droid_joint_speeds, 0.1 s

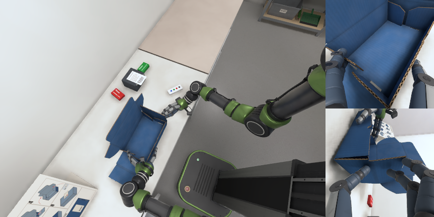R joints 24 -7 80 50 -73 -99, 478 -159 108, 51 86 -4, 0 4 100, 50, tips 0 -29 146, 12 54 146, -12 21 146. L joints 5 3 69 57 -91 -7, 513 69 53, 55 -65 -53, -82 -55 -17, 126, tips 0 76 145, 12 -75 146, -12 -75 146. Torso joints 805. Base. Camera 323 132 903, 21 -37 -91, -90 -43 -4

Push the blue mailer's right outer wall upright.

[0.01, 0.04, -0.13, 0.08, 0.03, -0.07, 0.68, 0.000, 0.014, -0.010, 0.000, -0.061, 0.008, 0.000, -0.034, -0.010, 0.00, 0.00, 0.00, 0.00, 0.00, 0.00, 0.06, 0.000, -0.009, 0.008, 0.000, 0.000, 0.000, 0.000, 0.000, 0.000, 0.000, 0.000, 0.000, 0.00]
